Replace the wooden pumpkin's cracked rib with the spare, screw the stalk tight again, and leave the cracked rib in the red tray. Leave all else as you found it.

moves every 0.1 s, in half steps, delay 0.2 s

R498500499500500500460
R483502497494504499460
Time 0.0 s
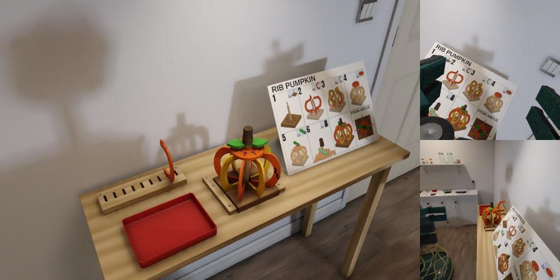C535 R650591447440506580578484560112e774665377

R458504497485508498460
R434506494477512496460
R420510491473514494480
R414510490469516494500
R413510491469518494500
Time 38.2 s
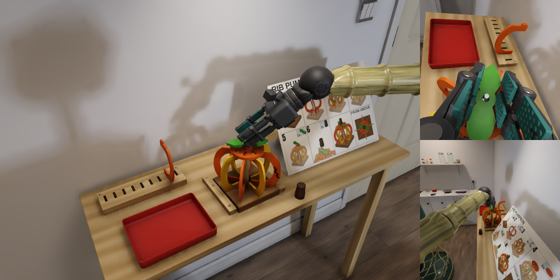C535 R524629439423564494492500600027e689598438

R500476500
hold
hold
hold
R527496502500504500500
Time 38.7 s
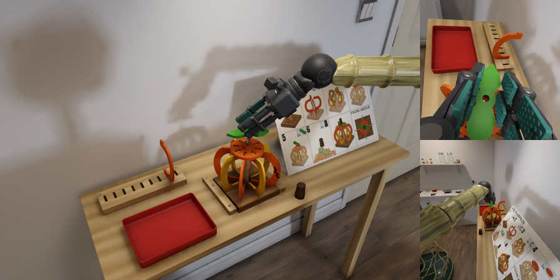C535 R524623439423564494492500600027e689596438

R555496504500508500500
R582496506500512500500e582514482
R595504508500514500500
R599518508500514500500
R595532506498516499500
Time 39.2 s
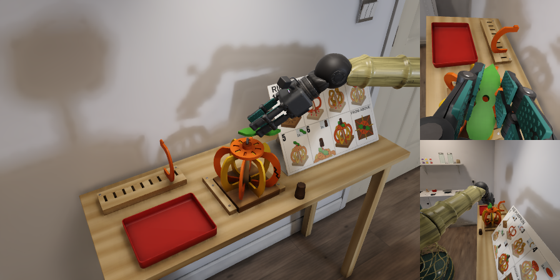C535 R538623441423563500500499600027e705598434

R587546506499516497500
R579562506499514497500
R570572506498514499500
R562580505500516500500
R554586503501516498500
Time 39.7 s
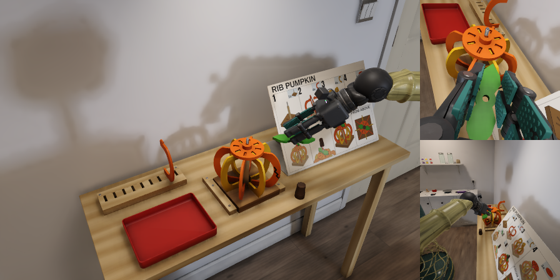C535 R562635443423563511514500599027e728608426

R546590501501516498500
R540594502498516499500
R533596503498514499500e527546490
R522590501501512498500
R512580500501508498500
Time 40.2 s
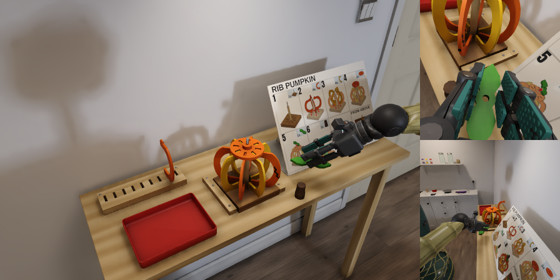C535 R576659444426563522529500596027e739619421

R503558499500504500500
R501536498
R501516498
hold
hold
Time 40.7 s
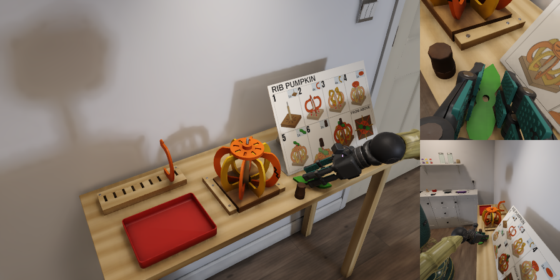C535 R578675444427563526533500594027e739624421

R500504500498500499515
hold
hold
hold
hold
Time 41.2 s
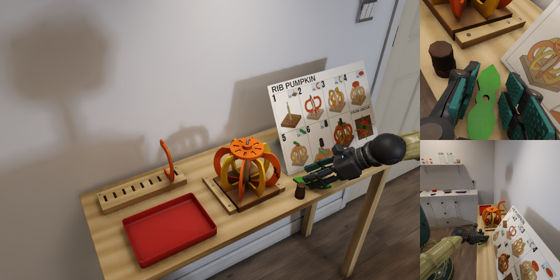C535 R578675444427563526533500594042e740624421

hold
R504476498499500497506
R507446495498502499500
R492418491500506500500
R469410487500510500500
R445412487501514498500
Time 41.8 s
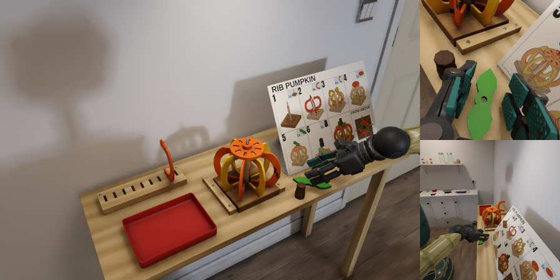C535 R578665443428563527535500594048e740621420

R436418486501514498500
R430420485500514500500e420442535
R426424485500514500500
R423428486502514501500
R420430486502514501500
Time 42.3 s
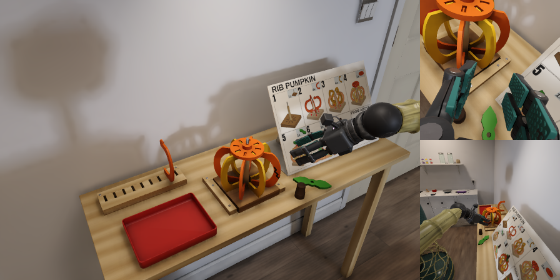C535 R561643439432564536547500588048e721605429

R418436485500512500500
R415440488500512500500
R413448491502514501500e396446512
R414458492502512501500
R434484499502510501500
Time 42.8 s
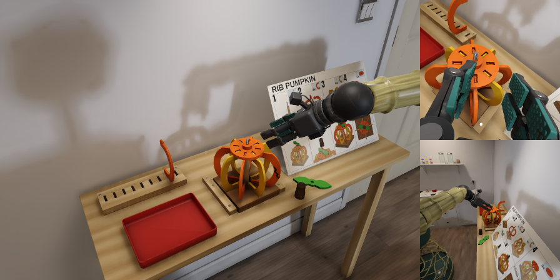C535 R539626436437564544558500582048e693587433

R459502504502508501500
R481508505
hold
R499500497
hold
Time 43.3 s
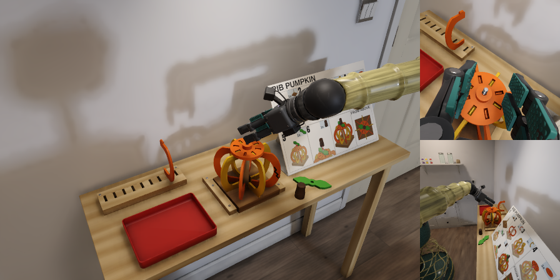C535 R528625437439563548562500578048e681583434

hold
hold
R488518509500498500500
R478538518
R479544516
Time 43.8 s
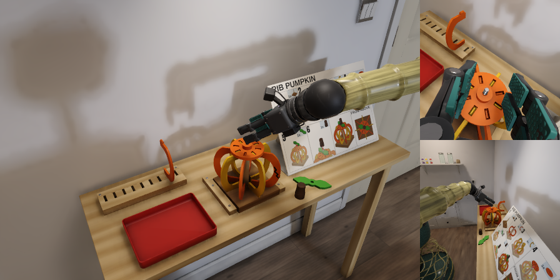C535 R527626437439563548562500579048e680584435

R491534508
R497518501
hold
hold
hold
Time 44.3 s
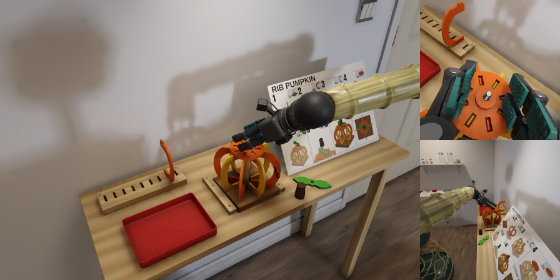C535 R524634440439563548561500579048e677587437

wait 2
R500500500500500500460
R500500500500500500460
R500500500500500500460
R498500499500500500468
hold
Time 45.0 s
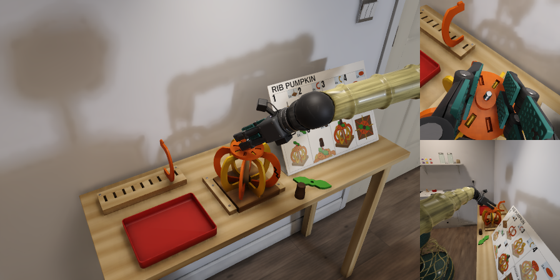C535 R524634440439563547561500579025e677587437

hold
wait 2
R500486500
R500472500
R500454500
R498444499e502482492
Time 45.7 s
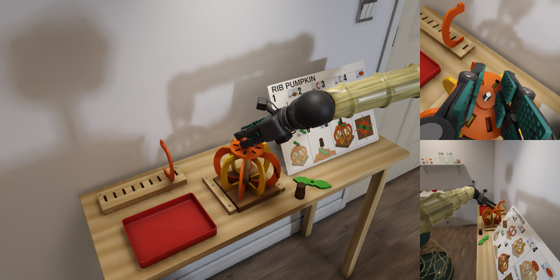C535 R524631440439563547561500579025e678585436

R498450499
R498466499
R500482500
R500492500
hold
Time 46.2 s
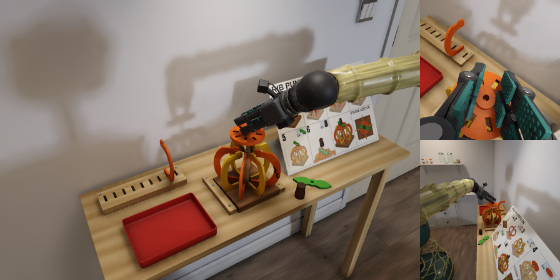C535 R524620440439563547561500579025e678582434

hold
R531496506500498500500
R564494514500496500500
R594494521500494500500
R603500525498494499500
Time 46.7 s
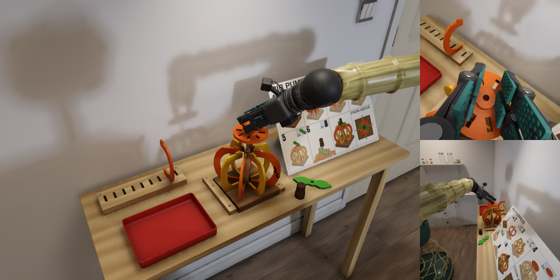C535 R531619441438563547560500580025e686583434

R606508524498494499500e616550483
R606514524498494499500e616558479
R606524524500494500500
R603534522500494500500
R598544522500494500500
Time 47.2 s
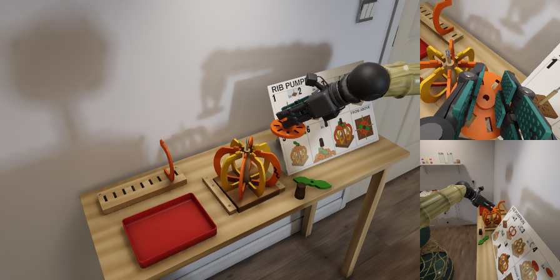C535 R560622448435563543555500583025e717597428

R594554522498494499500
R588564520498492499500
R583570520
R576576516500494500500
R570582515500494500500
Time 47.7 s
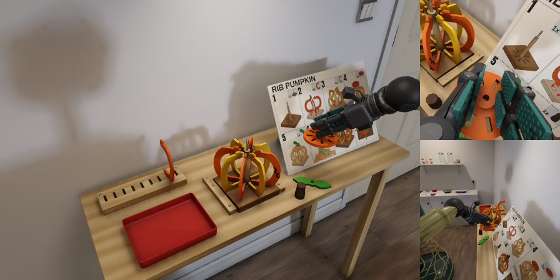C535 R585638454433563539551500586025e743616417

R564590514499494497500
R556594511499494497500
R537594508500494500500
R521588503500496500500
R509566501
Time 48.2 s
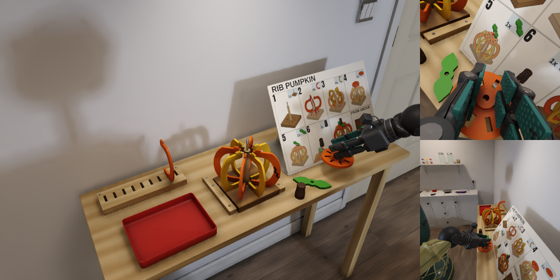C535 R601662457431563535545500589025e757631405

R503538499
R501516498
hold
hold
R500504500498500499518
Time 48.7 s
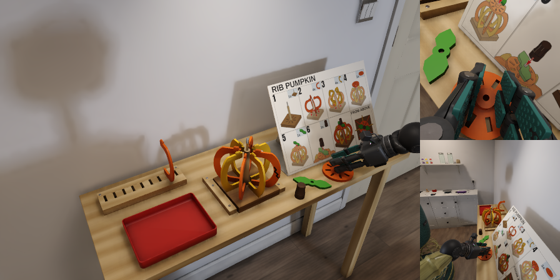C535 R603672457431563535545500589025e758633404

hold
hold
hold
hold
R498498499
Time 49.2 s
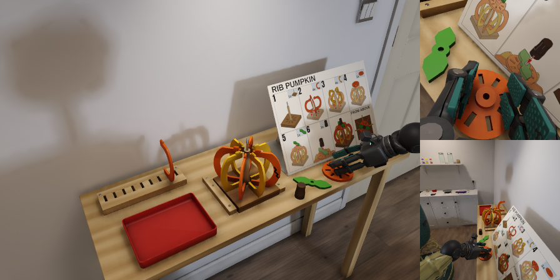C535 R603673457431564534545500589043e758633404

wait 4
R498498499
hold
hold
hold
R505470496500500500493
R504438489500498500500
R483420474500496500500
R455420462501492498500
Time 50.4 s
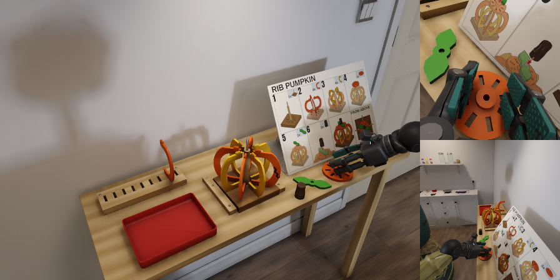C535 R603668457431564534545500589037e759632403

R431428456501490498500
R420436450498490499500e442452552
R416444449498490499500
R412452452501490498500
R408454452500490500500
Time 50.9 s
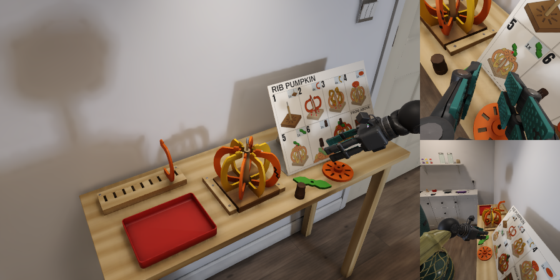C535 R588649446429565529538500593036e746620415

R406460451500490500500
R405470457500490500500
R406480462500490500500
R424494475500492500500
R449506489500496500500
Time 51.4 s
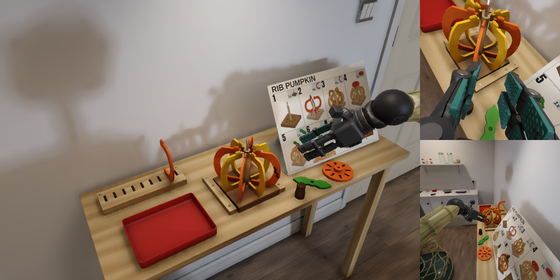C535 R563638434428565522529500596036e722604428

R478506499
R494502499
hold
hold
R483524506500500500490
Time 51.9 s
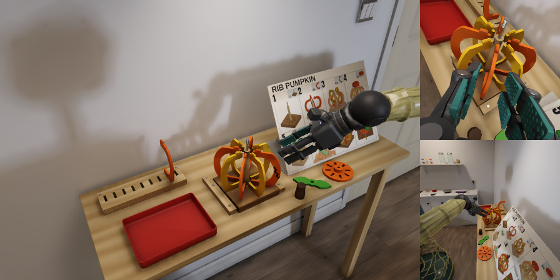C535 R553639431427566520526500596036e716601430

R466546511501500503500e468516519
R458550513e460516521
R465534510e465510517
R480516502
R493504500
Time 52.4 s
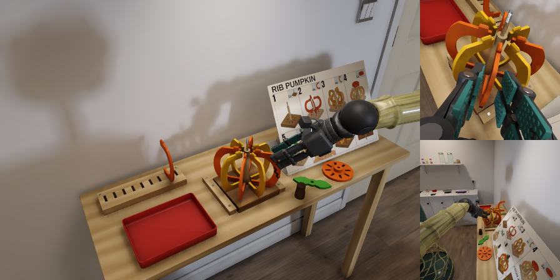C535 R546647434426565520526500597026e708603434

R500500500
hold
R500500500500500500474
hold
hold
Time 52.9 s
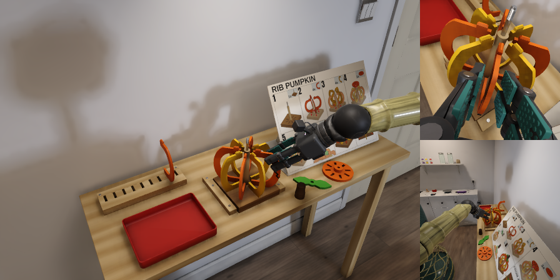C535 R545649434426565520526500596026e707604435

hold
hold
hold
R498478499
R502456497
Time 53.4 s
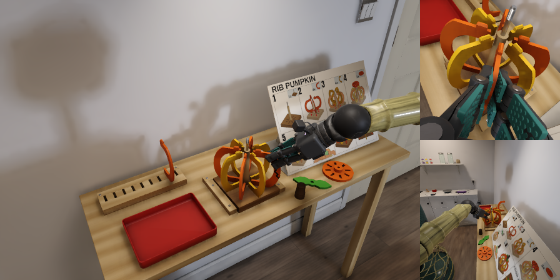C535 R545649434426565520526500596005e707604435

R518434492495504501500
R534420489489510503500
R541410484483518506500
R538404478477522508500
R525398473474522508500e523476481
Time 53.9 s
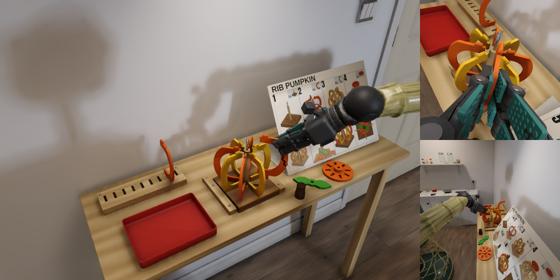C535 R551631432426564521533508594005e714598430

R507396467473524507500e503466488
R479404465473524507500e471452495
R450414462474524508500
R425436462476524509500
R408460463475524511500
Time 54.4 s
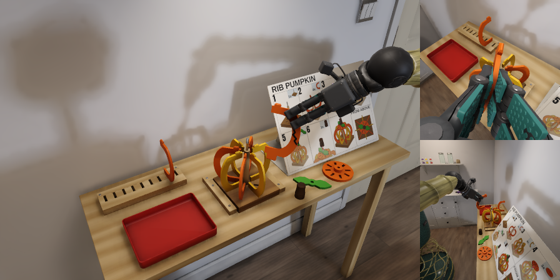C535 R550605423426563521551534579005e711587427

R400488466475524511500
R396508468475524511500
R399526472475524511500e396476512
R401538476475524511500e395488514
R404550479473524510500
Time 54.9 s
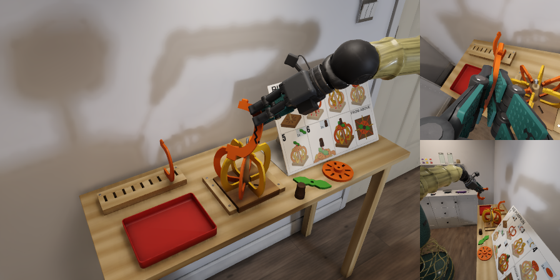C535 R523602414425562523562555555005e684574429

R408558480473524510500
R411564482476524509500
R413568482476524509500
R418574483475524511500
R421578485475524511500e409548514
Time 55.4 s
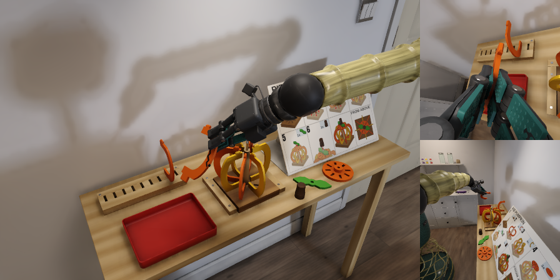C535 R498617409425561525566571525005e656574432

R426580488475524511500
R428584489475522511500
R434586487476522509500
R441584489476522509500
R458568492482518508500
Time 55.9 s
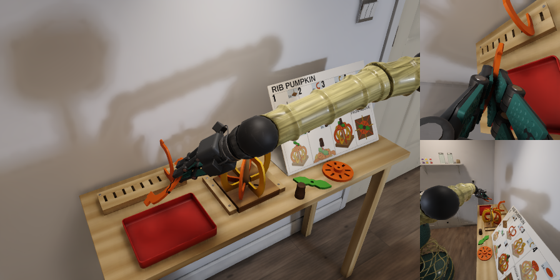C535 R478639405425561527561579493005e632588435

R477550496488512505500
R494524499
R498508499499502502500
hold
hold
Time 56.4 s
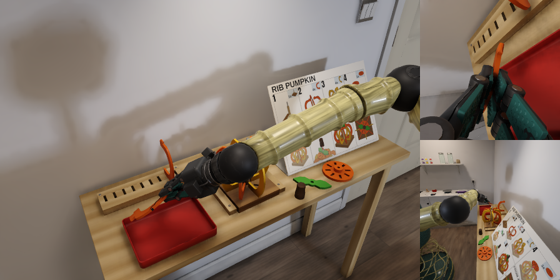C535 R472650405425560528556580479005e624597436

R500530500
R502556501
R500558500
R500542500e496546511
R501522498e499534509
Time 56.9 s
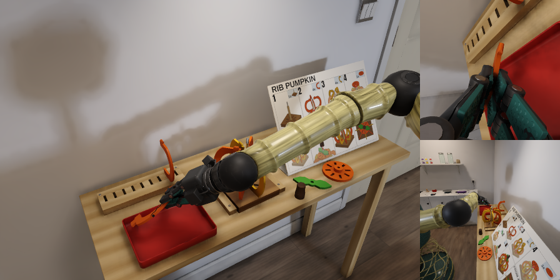C535 R472659405425560528556580479005e623603437

Re500516504
hold
hold
R498520499500500500534e500534507
R501538498e499568513
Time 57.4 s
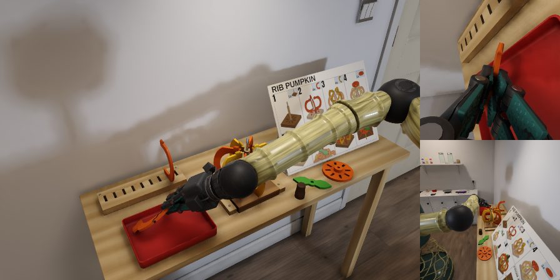C535 R472662405425560528556580479005e623608439

R507546500e502564513
R514536496e507558511
R525520489e518556513
R533510487e524538511
R538500485
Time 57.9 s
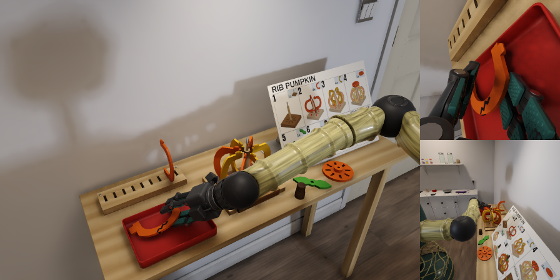C535 R475671404425560528556580478040e625624442

R537494484
R521496491
R506500497
hold
hold
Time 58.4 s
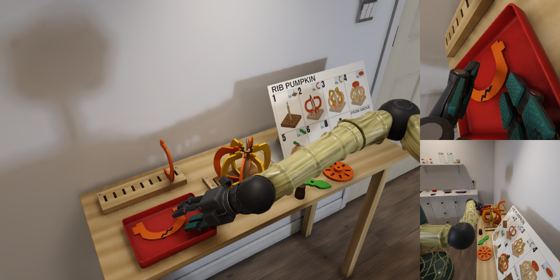C535 R482670401425560528556580479040e630625443

R506472497500500500496
R512446495501498498500
R515440497510496490500
R512450503523492481500
R506454510526490478500
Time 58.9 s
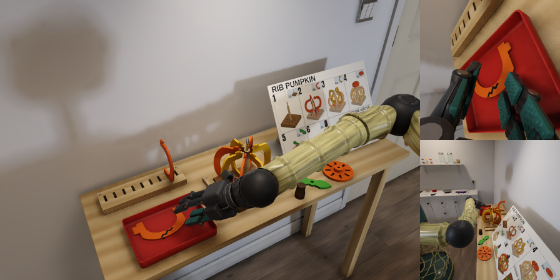C535 R484662400427561529559579482036e631618443

R503454515527492476500
R498456520527492476500
R493460524526492475500
R490462529525492477500
R489464531526490478500
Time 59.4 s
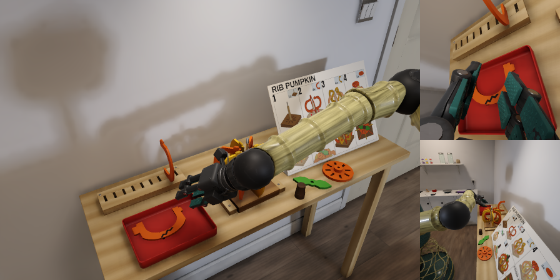C535 R485650405438567540575566506036e627598437

R487468534527490476500
R485468535527492476500
R484474537526492478500
R483476538528492479500
R483480541528492479500
